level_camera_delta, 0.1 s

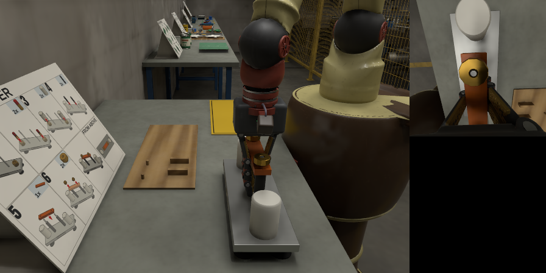R 102 346 541, 1 100 2, -100 1 0, 10. Camera 410, 0 41 91, 100 0 0

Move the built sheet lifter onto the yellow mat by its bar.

R500475509499500501491
